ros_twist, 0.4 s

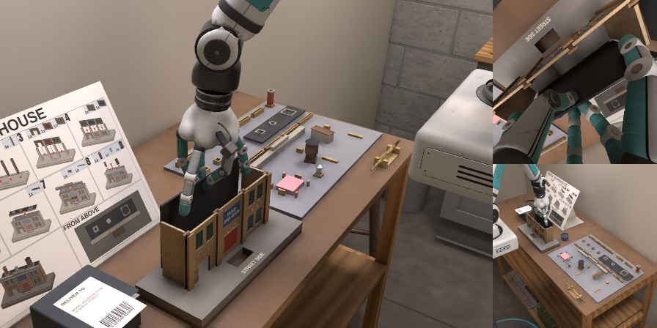R 503 246 156, 8 5 -100, 100 -2 8, 1, tips 0 -7 146, 89 -29 145, 5 7 147, -6 7 147, -89 -29 145. Base. Camera -16 952 690, 45 -74 -49, -84 -54 4

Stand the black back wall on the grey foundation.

twist: {linear: {x: -0.002, y: 0.000, z: -0.006}, angular: {x: 0.00, y: 0.00, z: 0.00}}
gripper: {position: 0.005}
thumb: {thumb_x: 0.000, thumb_y: 0.000, thumb_z: 0.000}
index: {index_x: 0.000, index_y: 0.000, index_z: 0.000}
middle: {middle_x: 0.000, middle_y: 0.000, middle_z: 0.000}
ring: {ring_x: 0.000, ring_y: 0.000, ring_z: 0.000}
little: {little_x: 0.000, little_y: 0.000, little_z: 0.000}
cmd_vel: {linear: {x: 0.000, y: 0.000}, angular: {z: 0.000}}
